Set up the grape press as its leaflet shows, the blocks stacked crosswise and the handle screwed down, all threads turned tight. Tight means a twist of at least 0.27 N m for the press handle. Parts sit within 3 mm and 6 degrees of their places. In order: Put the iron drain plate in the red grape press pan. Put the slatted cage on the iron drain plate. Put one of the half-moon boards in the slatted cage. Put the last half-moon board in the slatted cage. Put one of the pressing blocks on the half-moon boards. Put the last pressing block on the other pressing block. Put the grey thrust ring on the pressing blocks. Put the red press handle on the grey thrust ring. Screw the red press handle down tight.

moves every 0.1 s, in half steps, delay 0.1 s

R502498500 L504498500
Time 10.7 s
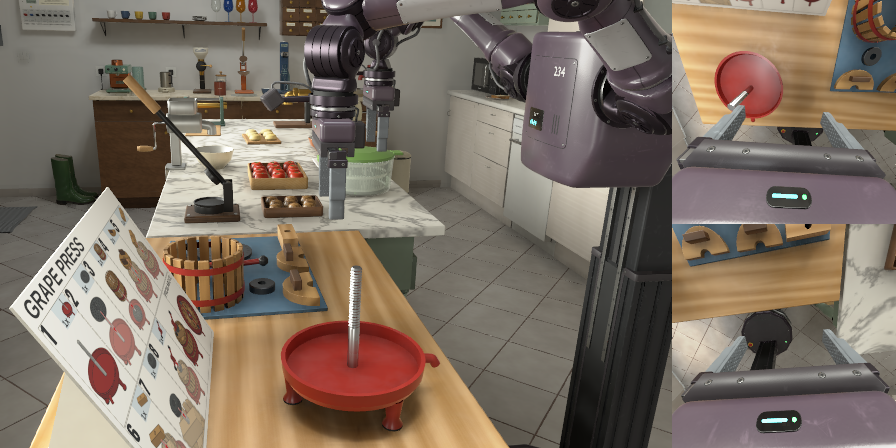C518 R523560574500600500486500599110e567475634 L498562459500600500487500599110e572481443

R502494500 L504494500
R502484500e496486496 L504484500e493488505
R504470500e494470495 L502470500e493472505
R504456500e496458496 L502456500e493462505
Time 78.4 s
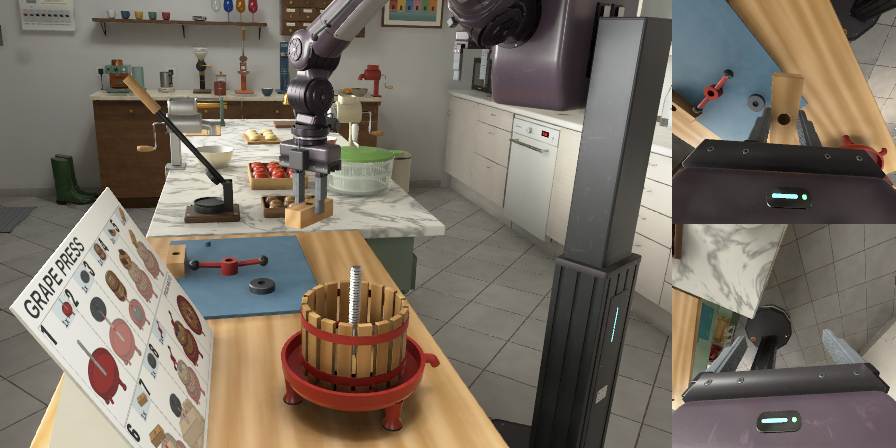C518 R596530680500600500576500565110e669445675 L490581515500600500579500438036e537458484

L529466382500548500500
L529466382500546500500e550456505
L530466380500544500500
L530466380500542500500
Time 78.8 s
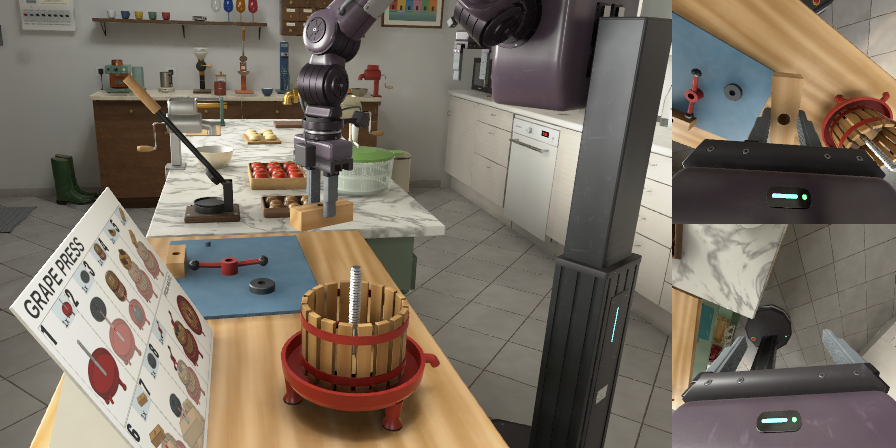C518 R596530680500600500576500565110e669445675 L496574489501600500552500415036e548447485

L530466380498540500500
L529468382498536500500
L527472386500532500500
L526476396500526502500
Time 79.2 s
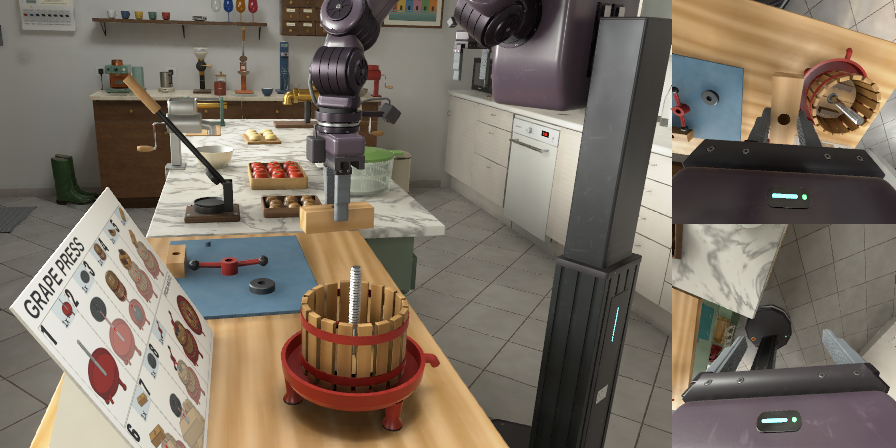C518 R596530680500600500576500565110e669445675 L502567463501600500525500403036e551443487

L522484418498516502500
L518490441498508500500
L511498467
L506502484
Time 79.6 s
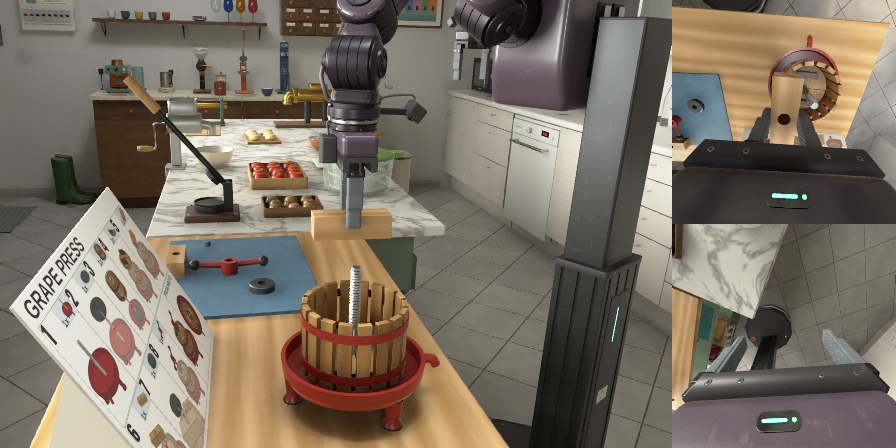C518 R596530679500600500576500565110e669445675 L506564446500600499514499401036e551443487

L503502494
hold
L504498500
hold
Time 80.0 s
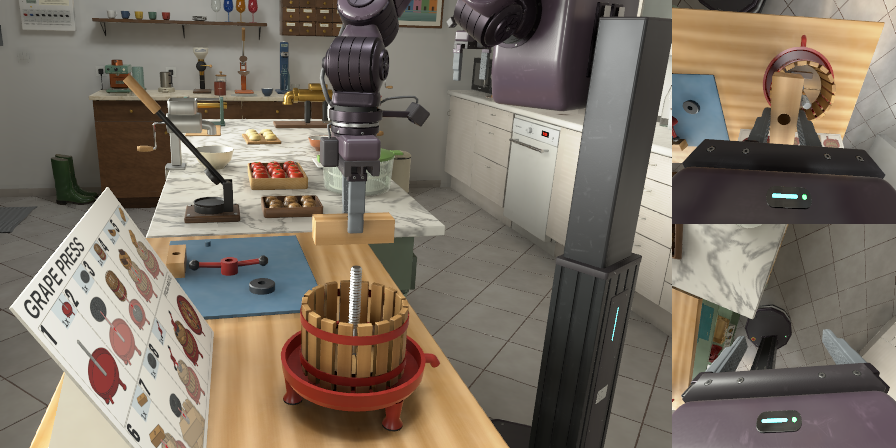C518 R596530680500600500576500565110e669445675 L506565445501600499514499401036e550444486

L504498496
L504502484502500500500
L505506470
L508508461
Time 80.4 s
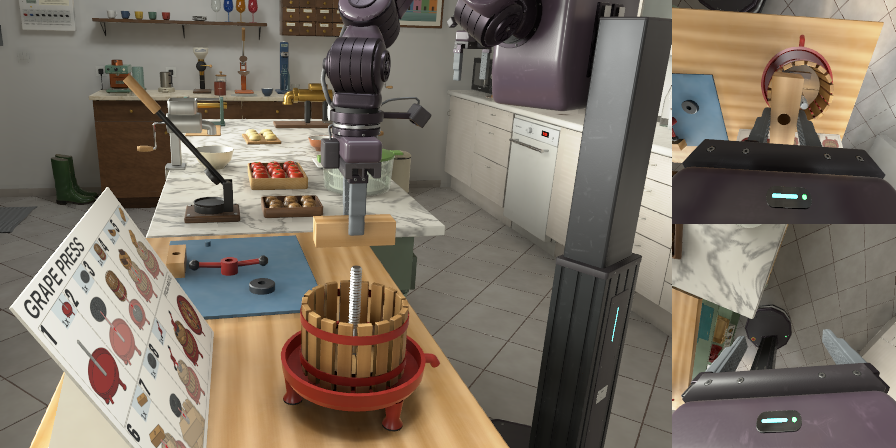C518 R596530680500600500576500565110e669445675 L506566442501600500515500401036e550446485

L508510461500500502500
L505510468
L506512480
L505514490
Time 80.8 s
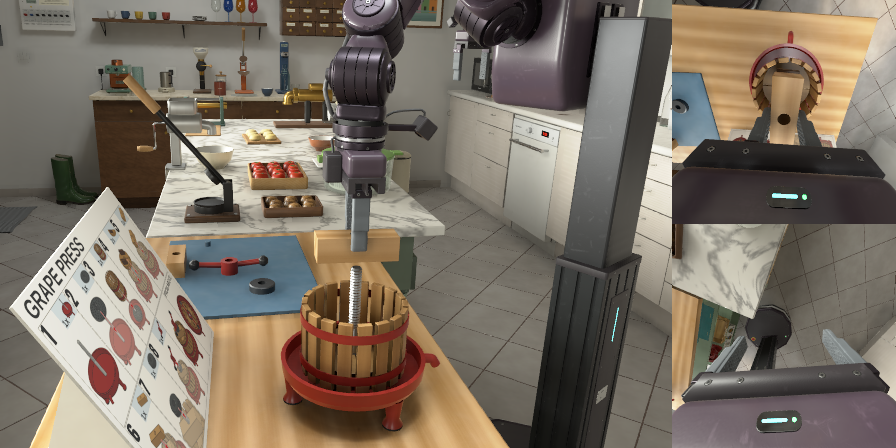C518 R596530679500600500576500565110e669445675 L507569435500600500515500401036e548450483

L502516496
L502516498
L504522498
L504538500e495528485
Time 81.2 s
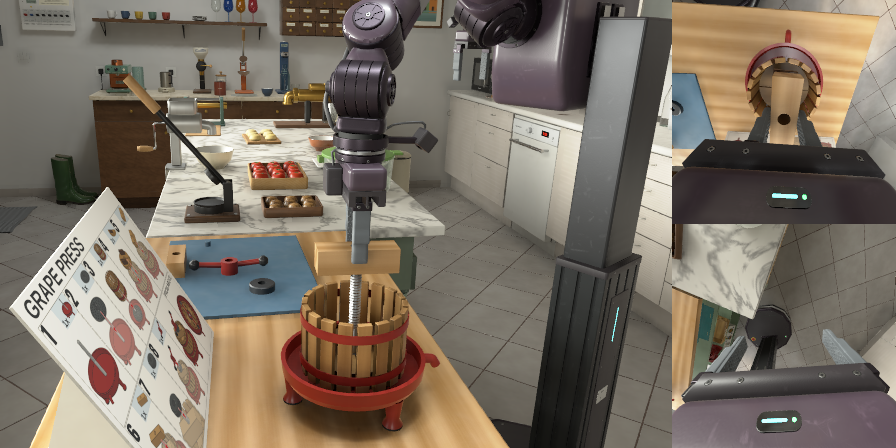C518 R596530680500600500576500565110e669445675 L507573434500600500515500401036e547453481

L504552500
L502560498
L502564500
L502564500
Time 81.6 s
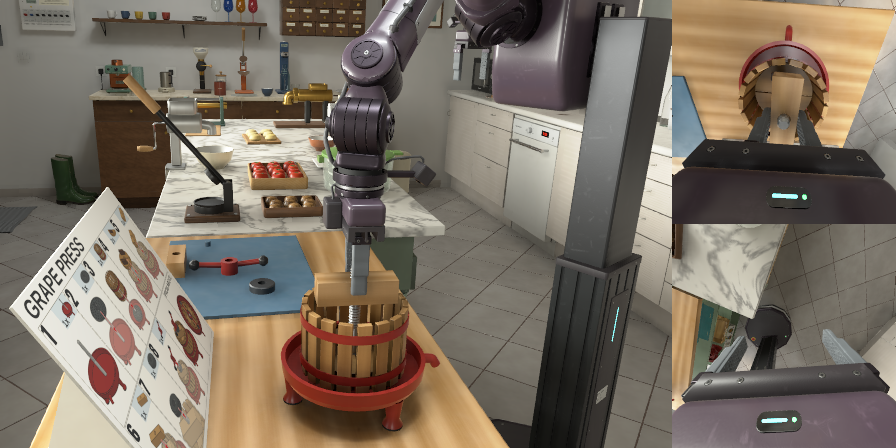C518 R596530680500600500576500565110e669445675 L507586434500600500515500401036e544462478

L502558500
L504540500
L504522500
L504508500
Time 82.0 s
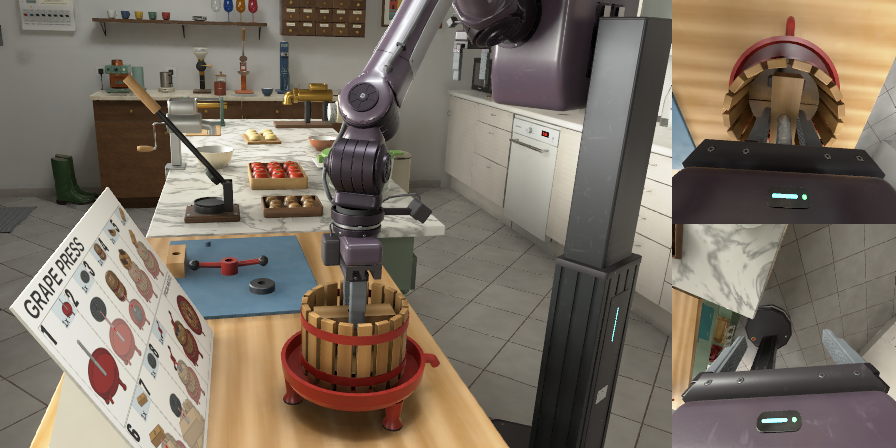C518 R595530680500600500576500565110e669445675 L507596434500600500515500401036e542469476

hold
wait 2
L502502500500502500516
hold
hold
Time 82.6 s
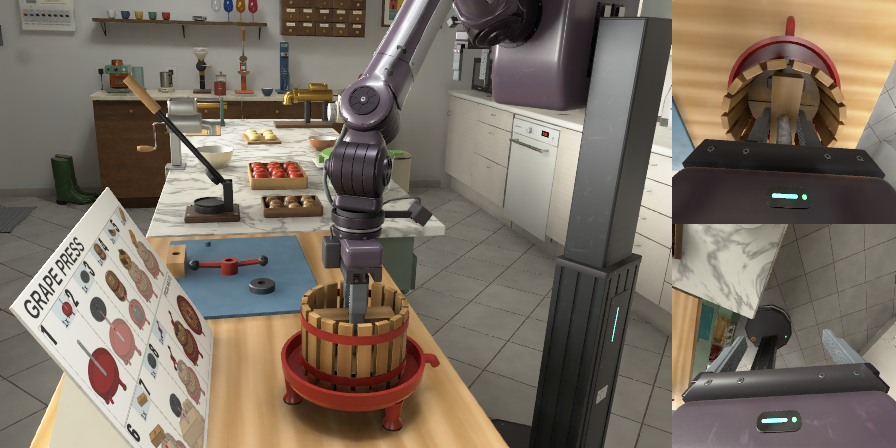C518 R596530680500600500576500565110e669445675 L507596434500600500514500401036e542470476

hold
hold
hold
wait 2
L502476498
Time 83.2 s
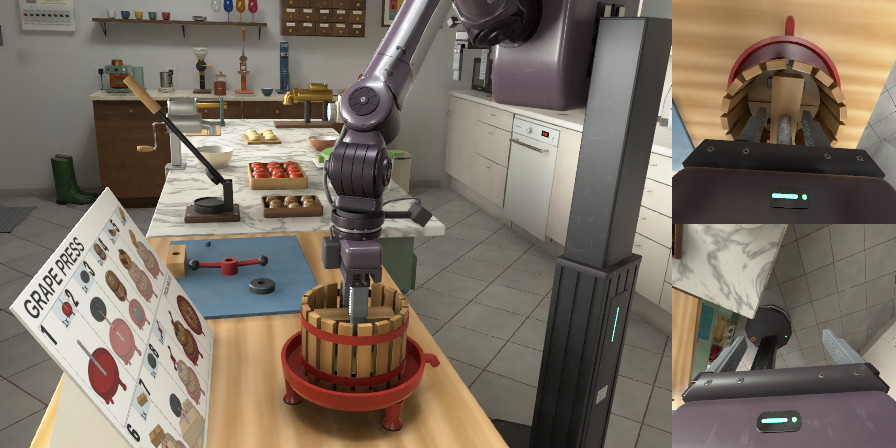C518 R596530680500600500576500565110e669445675 L507597435500600500514500401052e541470476

L504450498
L504436498
L504432502
L504430502e523456510
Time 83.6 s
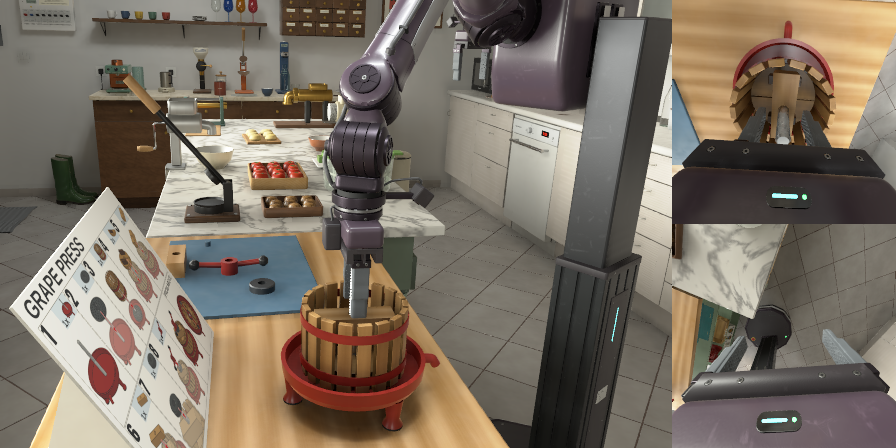C518 R596530680500600500576500565110e669445675 L507586434500600500514500401052e544460479

L504428500e523458512
L502436498
L502446498
L502468500
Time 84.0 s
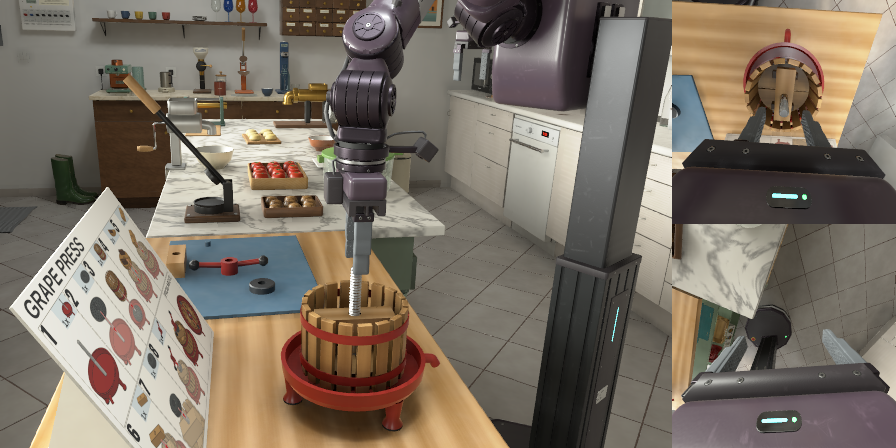C518 R596530680500600500576500565110e669445675 L507572434500600500514500401052e549452482

hold
hold
hold
hold
B501501500
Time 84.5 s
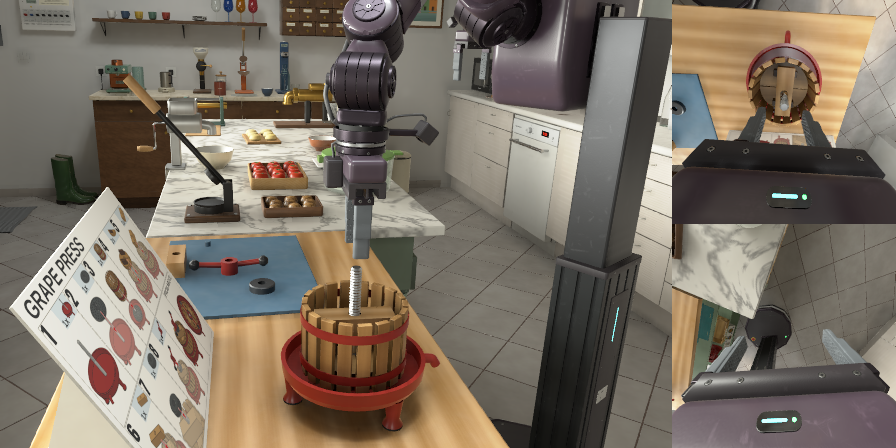C518 R596530680500600500576500565110e669445675 L507569435500600500514500401052e549451482

B504508500
B510520500
L496502498 B517532500
B521538500
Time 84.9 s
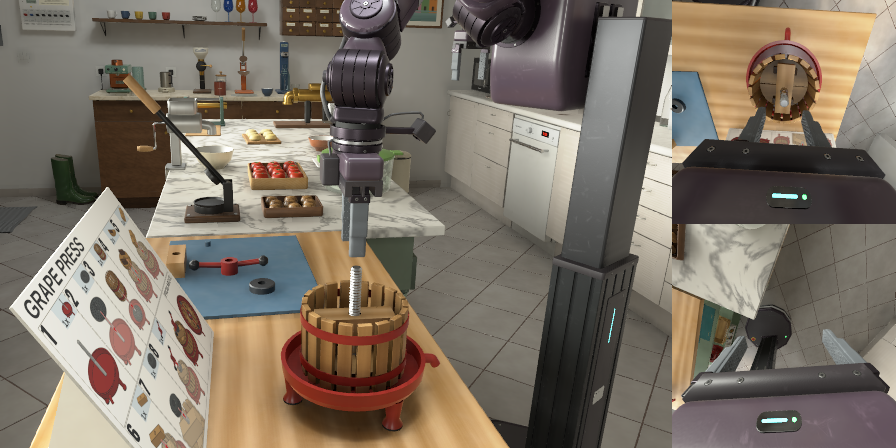C518 R592530679499600500576501565110e660445673 L503568434499600500514500401052e540451480

B520538499
B516531499
B510519500
hold
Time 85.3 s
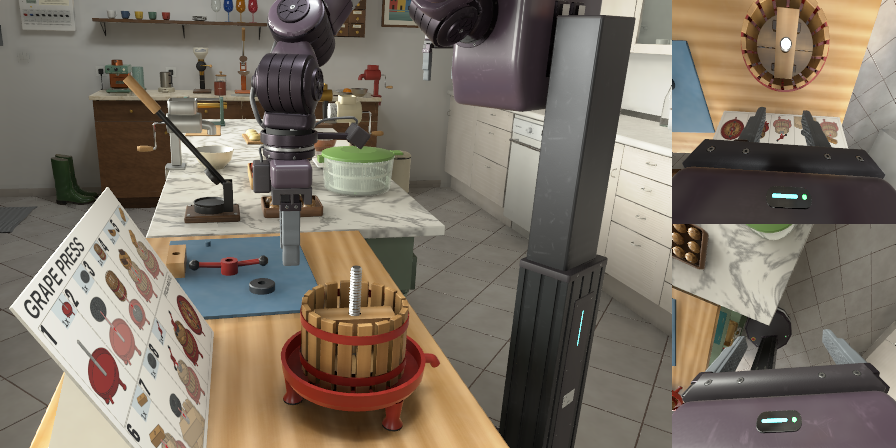C518 R570530674501600500576499565110e646445670 L481571429501600500513500401052e525451477

hold
hold
hold
hold
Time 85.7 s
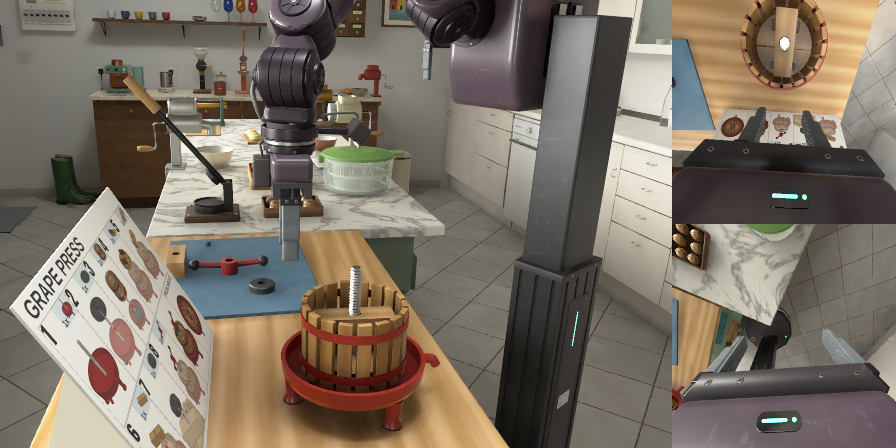C518 R575530675499600500576501565110e647445670 L486568430499600500514500401052e526451477

hold
hold
hold
hold
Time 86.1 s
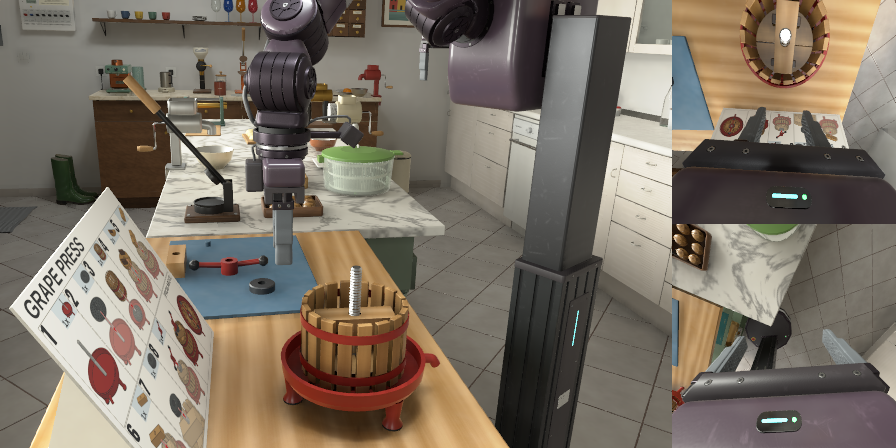C518 R571530674500600500576500565110e646445670 L482570429500600500514500401052e525451477

hold
R504500500 L502498500
hold
hold
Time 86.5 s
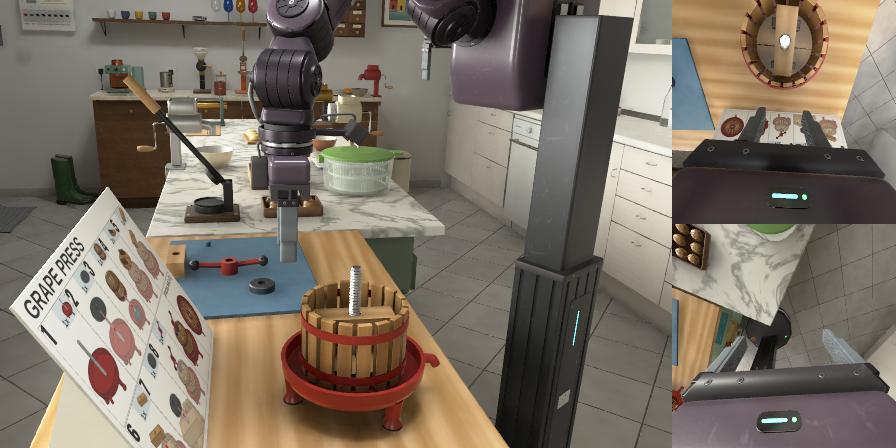C518 R573530675500600500576500565110e646445670 L484569430500600500514500401052e525451477

hold
hold
hold
hold
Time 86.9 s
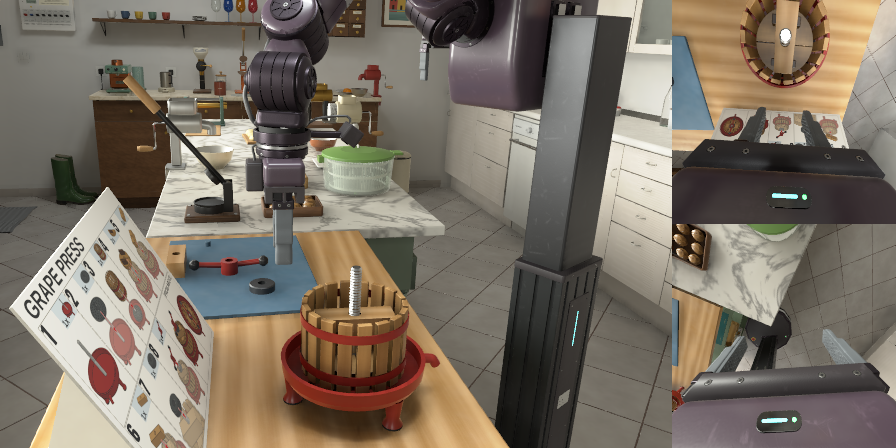C518 R572530674500600500576500565110e646445670 L483569429500600500514500401052e525451477

hold
hold
hold
hold
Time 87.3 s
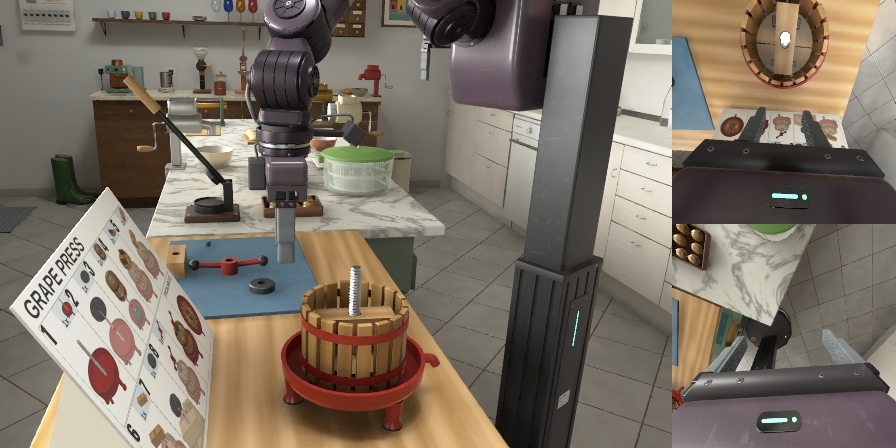C518 R572530675500600500576500565110e646445670 L483569430500600500514500401052e525451477

hold
hold
hold
hold
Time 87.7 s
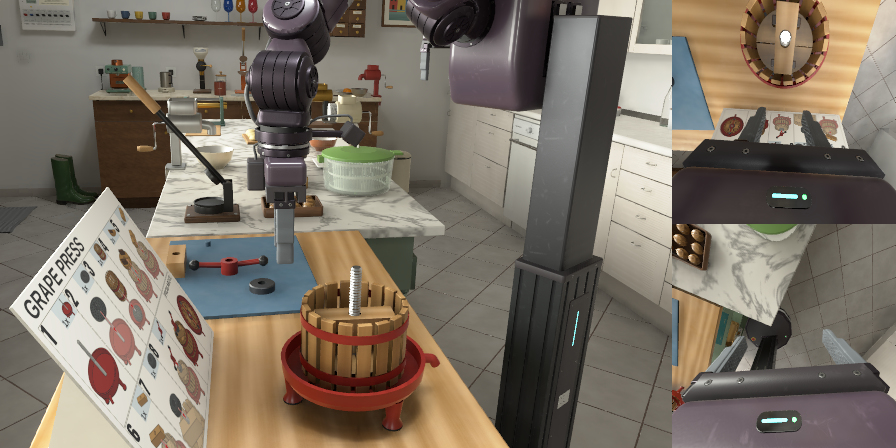C518 R572530674500600500576500565110e646445670 L483569429500600500514500401052e525451477

hold
L495478514500498500500
L485460531500494500500
L470468559500486500500
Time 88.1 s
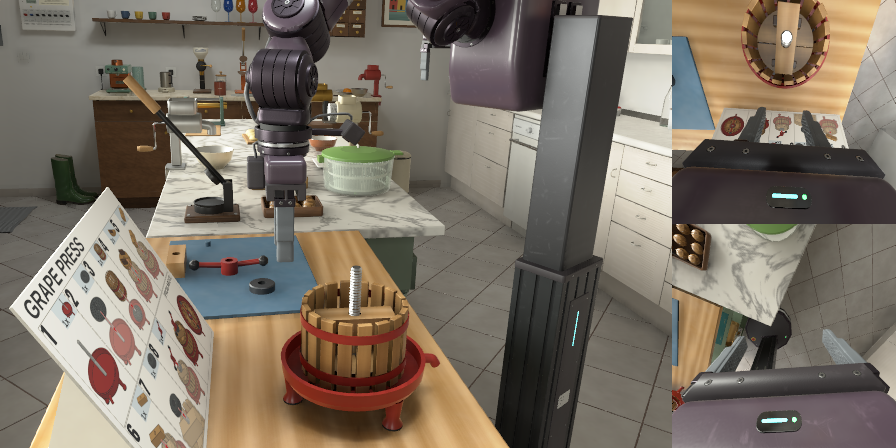C518 R572530674500600500576500565110e646445670 L482566431500600500515500401052e526448479

L455486588500476500500
L446504601500468500500
L444518603500464500503
L442526603502460500500
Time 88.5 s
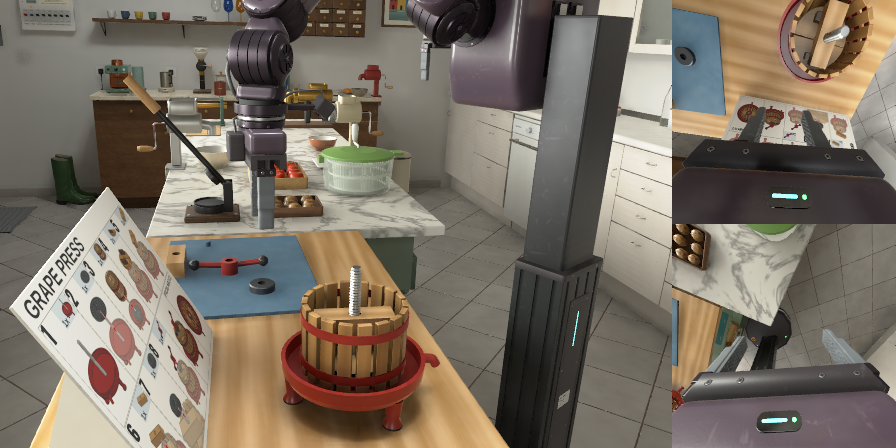C518 R572530675500600500576500565110e646445670 L471565451500600499534500406052e524446481

L444528603502456500500
L446530603500454500500e465542489
L446528603500452500500
L444528603500450500500
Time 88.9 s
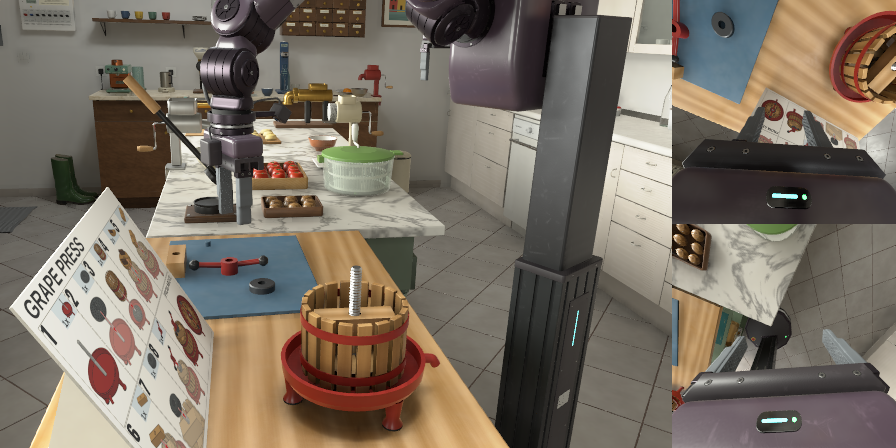C518 R572530674500600500576500565110e646445670 L458571474500600500563500423055e516455479

L444528603500450500500
L444530603500450502500
L444530603500450502500
L444528601500450500500
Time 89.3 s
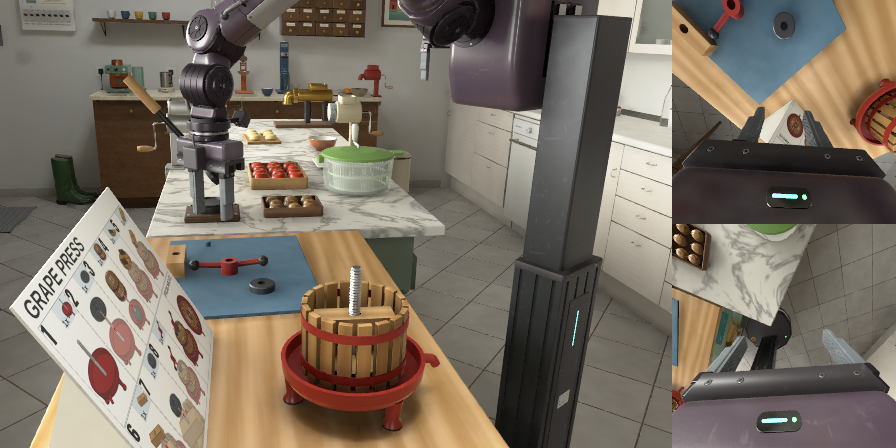C518 R572530675500600500576500565110e646445670 L445578496500600500588500452055e503468481

L446528601500452500500
L446530603500454500500
L444530603500456502500
L446534601500460502500
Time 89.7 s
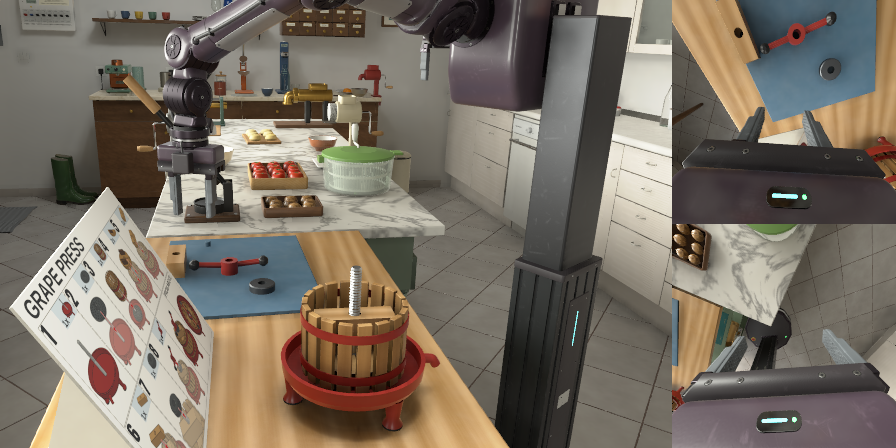C518 R572530675500600500576500565110e646445670 L431585519500600500599500487055e490486490

L449540598500462500500
L453548590500468500500
L461552577500476502500e465564591
L475550552500484502500
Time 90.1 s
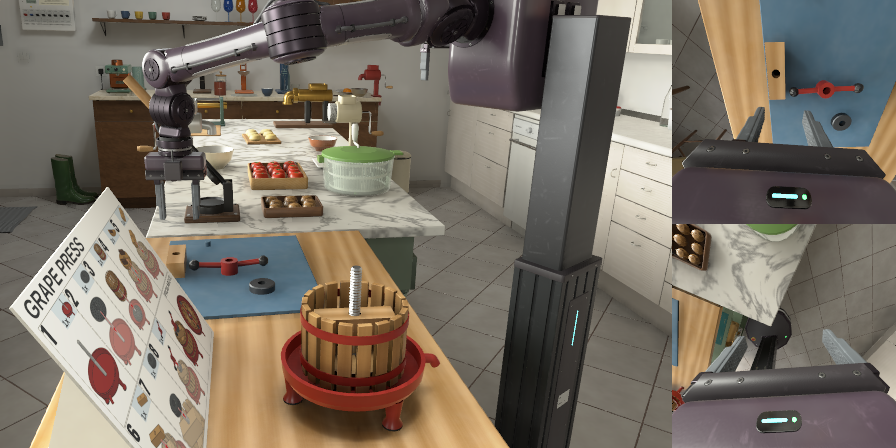C518 R572530675500600500576500565110e646445670 L420595540501600501599499514055e480505508

L485540527
L497528508500498502500
L502514500
L502506498
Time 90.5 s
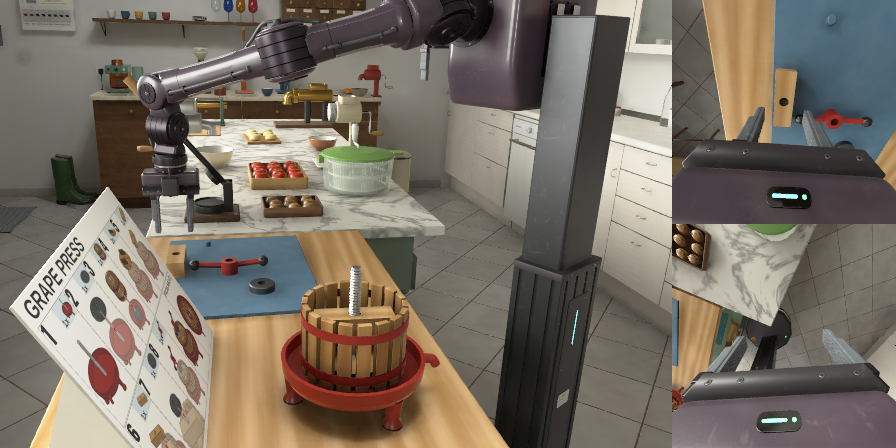C518 R572530675500600500576500565110e647445670 L416603546500600500598500519055e479509514

hold
hold
hold
L506520501
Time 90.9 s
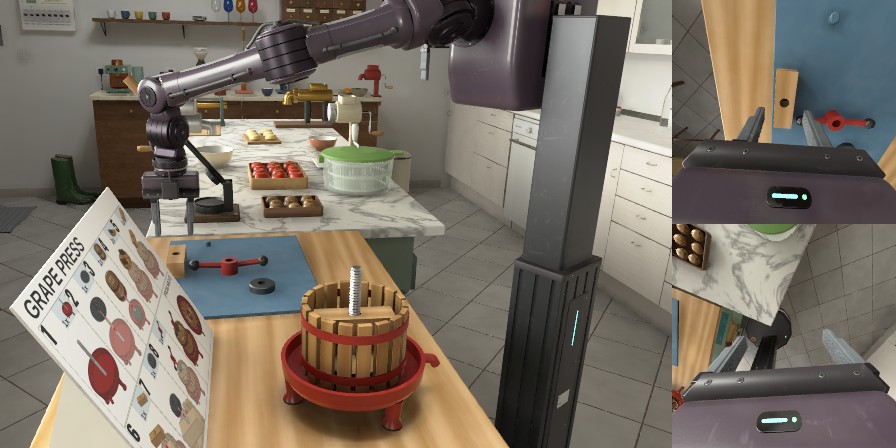C518 R572530675500600500576500565110e646445670 L416604545500600500598500519055e479510515

L506544501
L504552500
L502546500
L504536498
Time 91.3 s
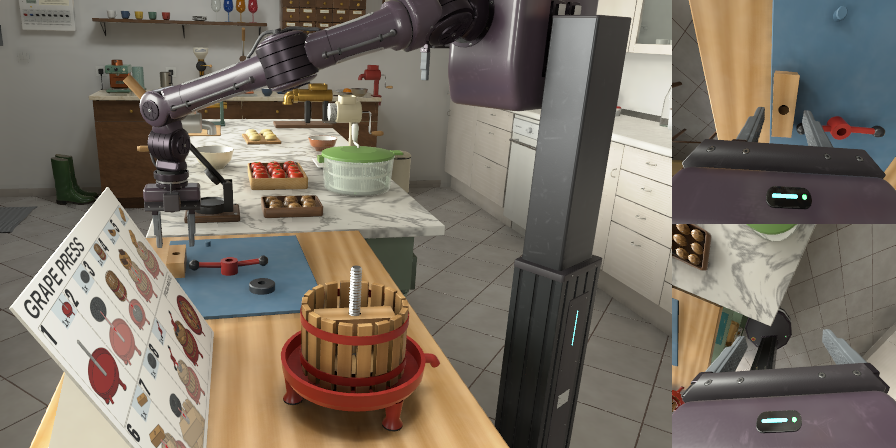C518 R572530674500600500576500565110e646445670 L416612546500600500598500519055e479513518

L504526498
L504512498
hold
hold
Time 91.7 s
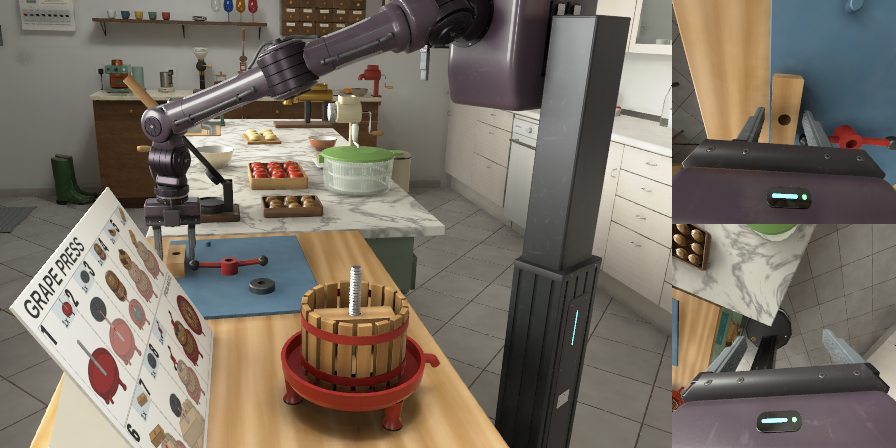C518 R572530675500600500576500565110e646445670 L416619546500600500598500519055e479517522

L504496500500498500467
hold
hold
hold
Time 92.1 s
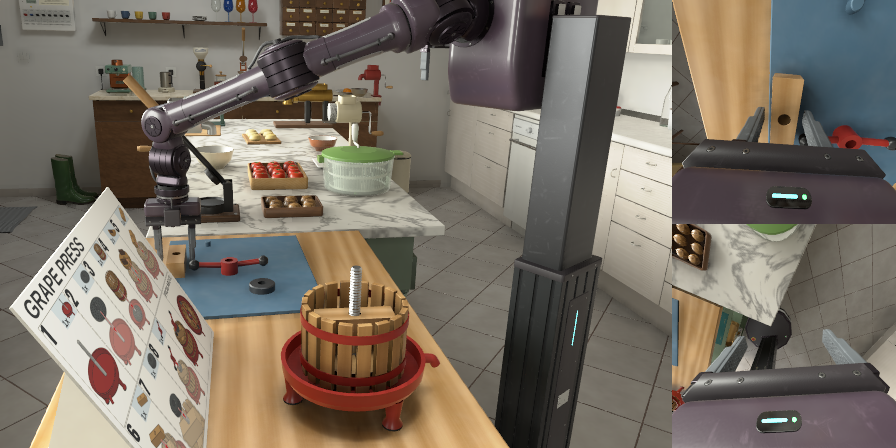C518 R572530675500600500576500565110e646445670 L416619546500600500598500520055e479517522

hold
hold
hold
hold
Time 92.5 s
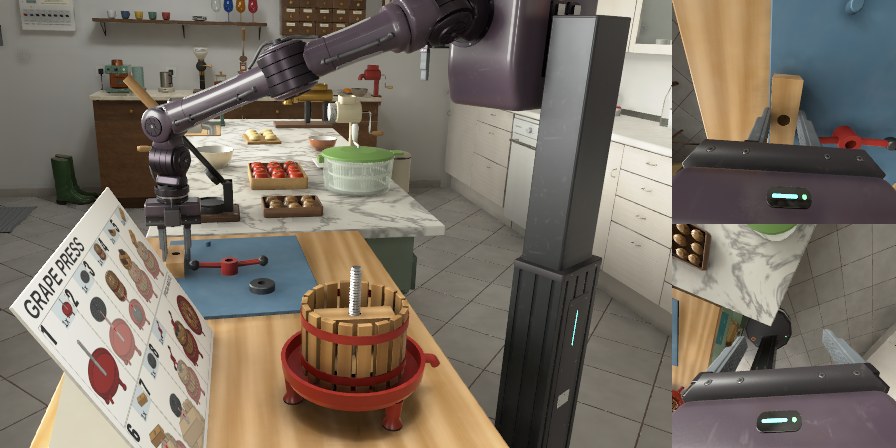C518 R572530675500600500576500565110e646445670 L416619546500600500598500520036e479517522

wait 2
L504468500
L506436497500502500500
R504498498 L518418478500512500500
L536416455500526500500
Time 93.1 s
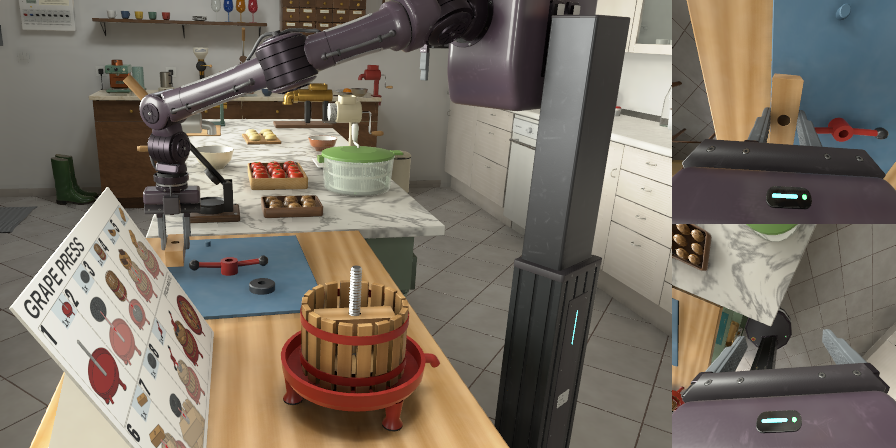C518 R572530675500600500576500565110e646445670 L417608544500600500599500516036e479511513

L551424429500544500500
L562436414500560500500
L569448408500570500500
L569458408500574498500
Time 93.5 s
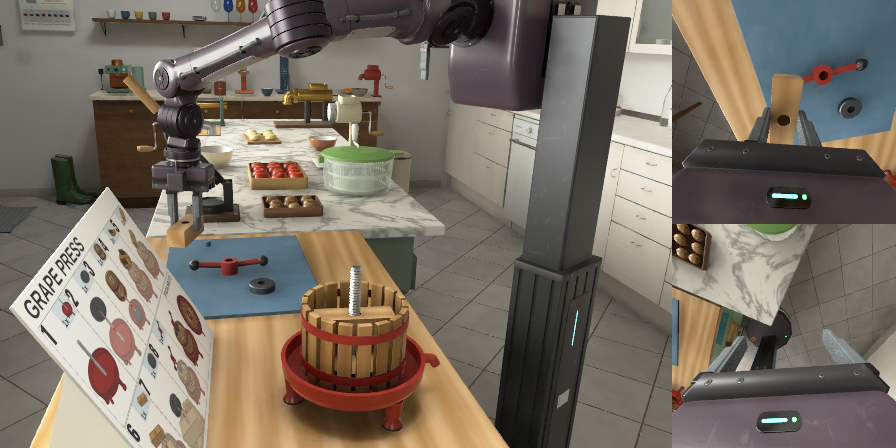C518 R572530674500600500576500565110e646445670 L430594527499600499597501474036e487491492

L565464412500576498500
L562468418502576500500
L560470419502576500500e547428472
L558472421500574500500e546436480
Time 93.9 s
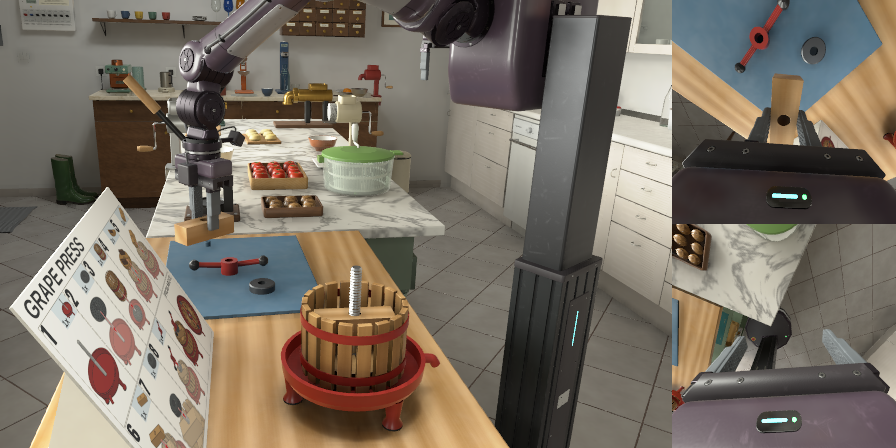C518 R572530675500600500576500565110e646445670 L443587508500600500566500425036e498471484

L556472423500574500500
L556472423500576500500
L555472425500576500500
L555472425500576500500
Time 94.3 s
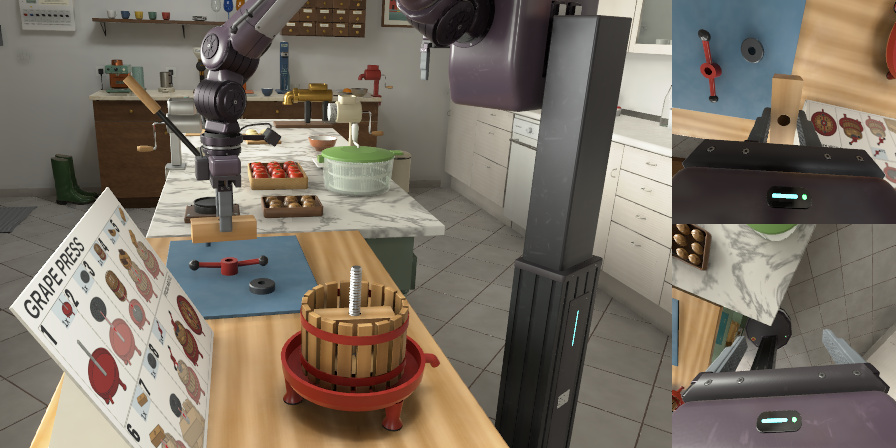C518 R572530674500600500576500565110e646445670 L455581491500600500515500401036e508457483

L555472425500574500500
L555472425500574500500
L556472423500576500500
L558472419500576500500e523464514
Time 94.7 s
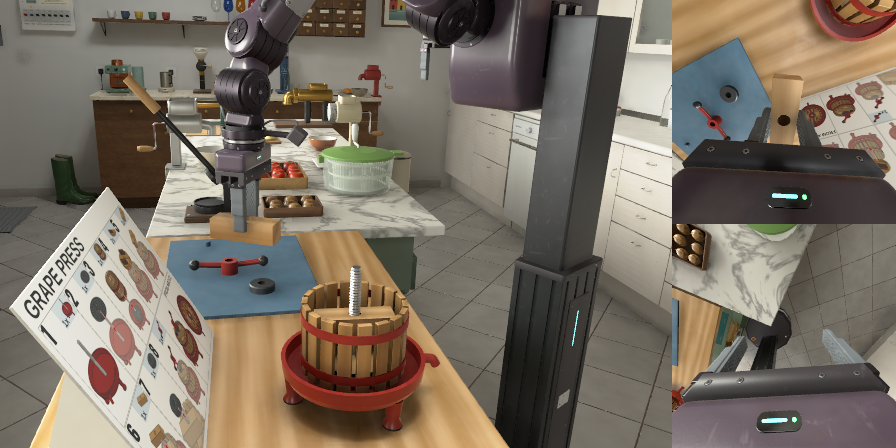C518 R572530674500600500576500565110e646445670 L467576475500600500459500409036e514446486

L560470415500576500500e519470514
L562468414500574500500e512474517
L567468408500574500500e508480517
L569468404500572500500e505488511
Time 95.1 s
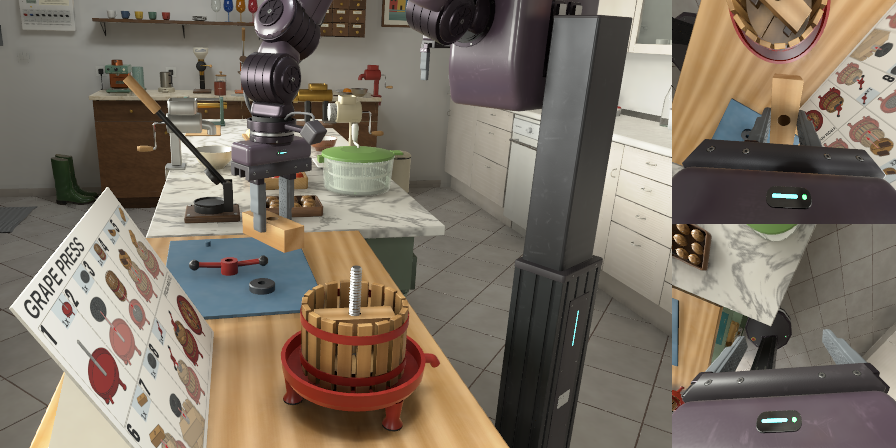C518 R572530674500600500576500565110e646445670 L480569456500600500416500446036e518440490

L567470406500564500500e504496502
L565474412500554500500
L553482431500536500500
L537490451498518500500
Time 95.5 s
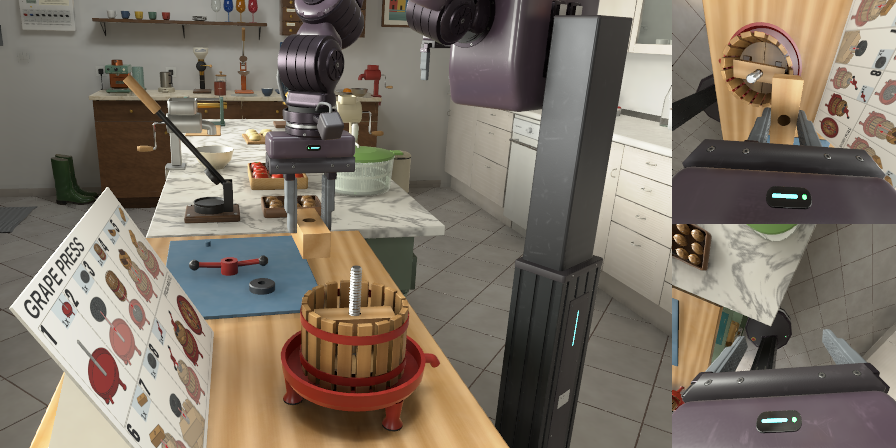C518 R572530674500600500576500565110e646445670 L493564437500600501401500483036e519440489

L523498472498506500500
L513502487
L507502495500500500500
hold
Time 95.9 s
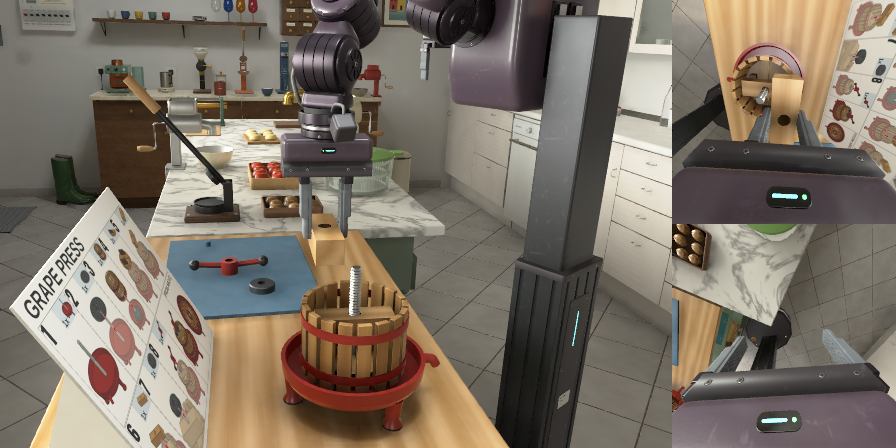C518 R572530675500600500576500565110e646445670 L496564433501600500401500486036e519441488

hold
L520504502
L536510503
L542510502e494502501
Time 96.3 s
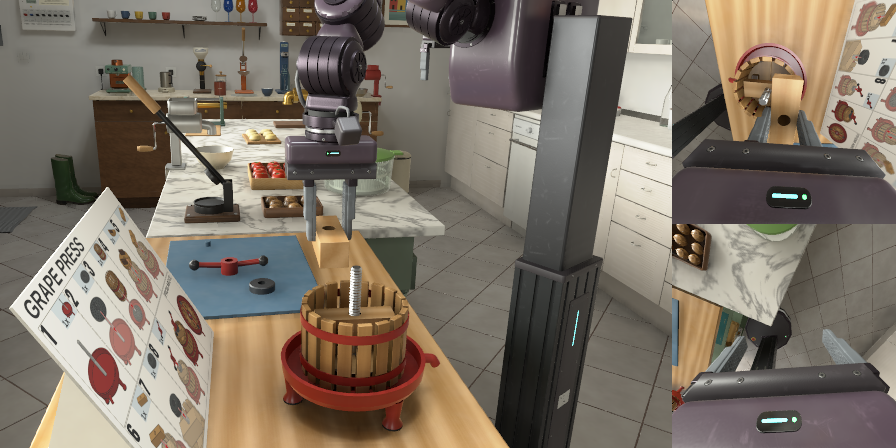C518 R572530674500600500576500565110e646445670 L500566433501600500401501486036e520441487

L542510502e492502501
L536512503e500504496
L524514502e503506492
L514514501e499508492
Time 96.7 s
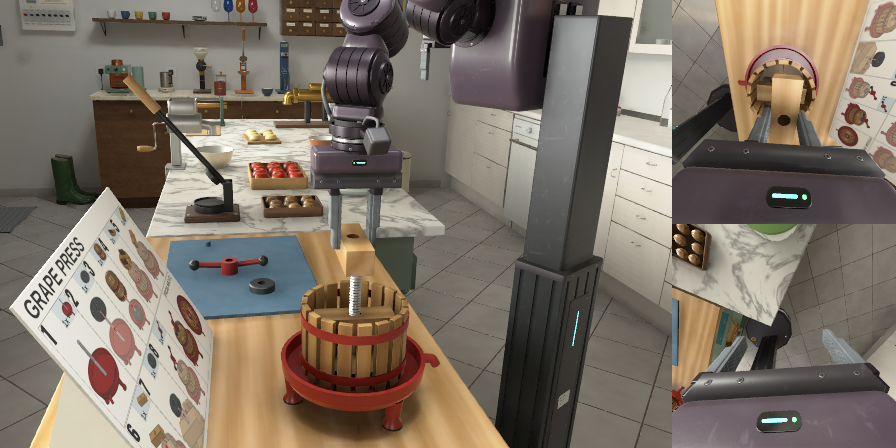C518 R572530674500600500576500565110e646445670 L507569434500600500401500486036e519442487

L508514501500500502500e497510492
L504518500
L504522500
L504536498
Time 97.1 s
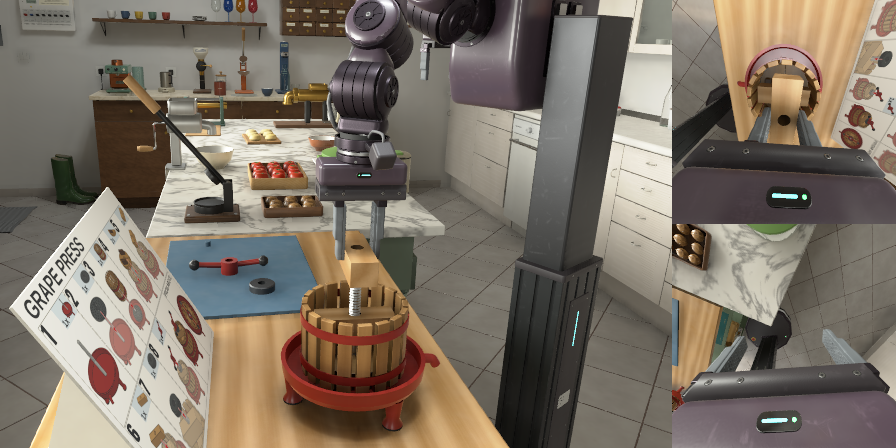C518 R572530674500600500576500565110e646445670 L507573434500600500401500486036e518445485

L504550498
L502556498
L502552498
L502538498
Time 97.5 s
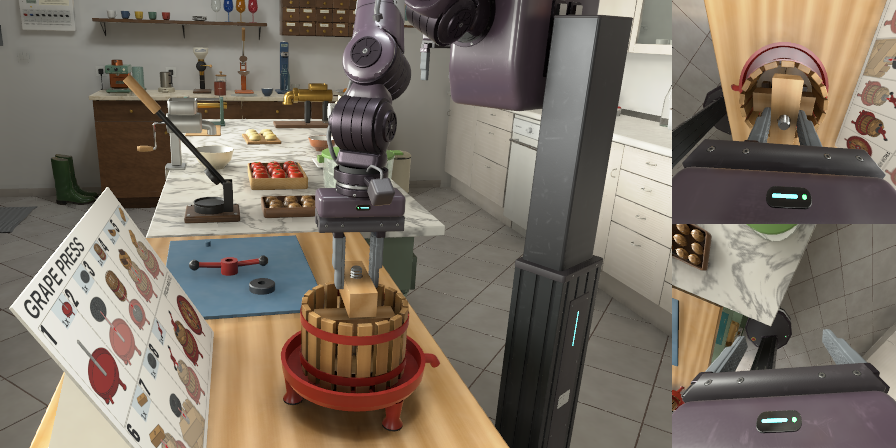C518 R572530674500600500576500565110e646445670 L507585434500600500401500486036e516453480

L504522500
L504508500
hold
hold
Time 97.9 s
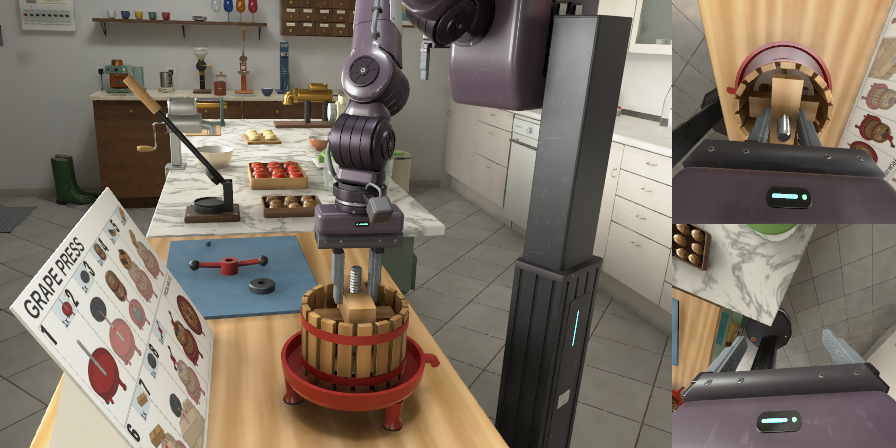C518 R572530675500600500576500565110e646445670 L507588434499600500401499486036e515455479

hold
L504504500500500500516
hold
hold
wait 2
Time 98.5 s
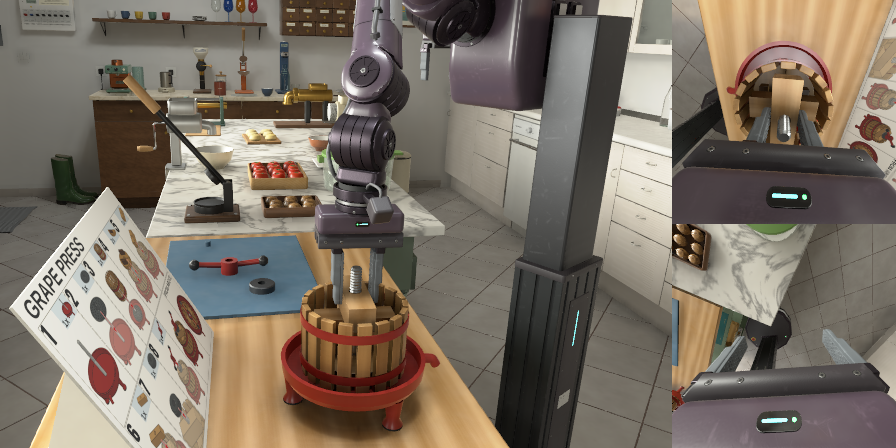C518 R572530674500600500576500565110e646445670 L507588434500600500401500486051e515456479

hold
hold
hold
hold
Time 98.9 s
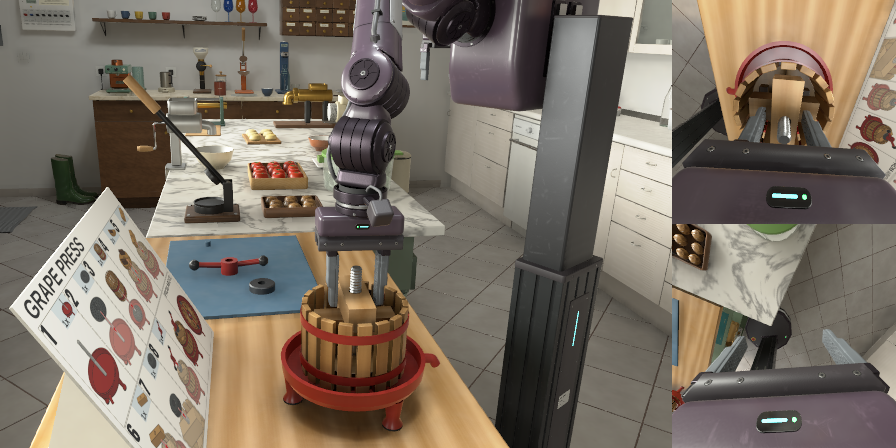C518 R572530674500600500576500565110e646445670 L507588434500600500401500486052e515456479

hold
hold
hold
L502472498
L502444500e514460517
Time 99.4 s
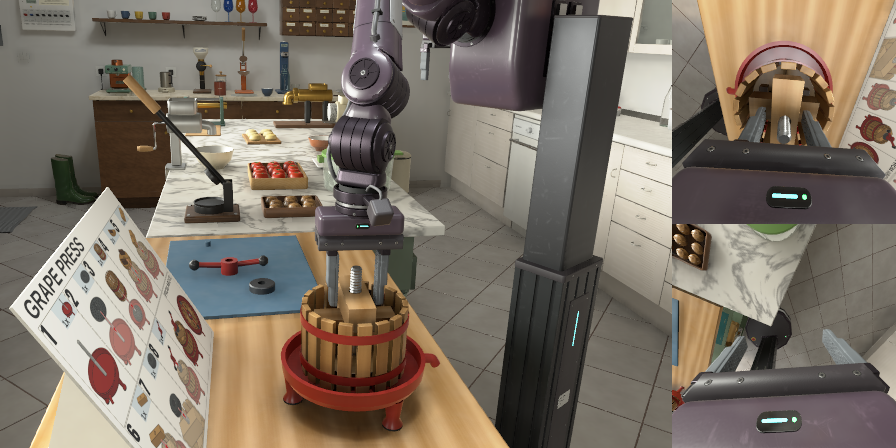C518 R572530674500600500576500565110e646445670 L507588434500600500401500486052e515456479

L504430500e518452524
L504430504e515454528
L496434516502498500500
L485446535502496500504e492458543
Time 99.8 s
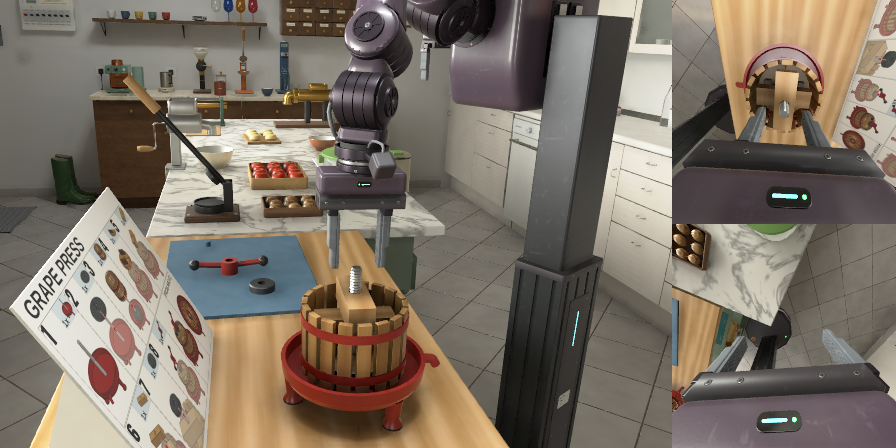C518 R572530675500600500576500565110e646445670 L507571436499600500401499485052e519443486

L468474565500492500500e467468553
L455502594500488500509e465476549
L452524608500484498500e479486534
L452536608500482500505
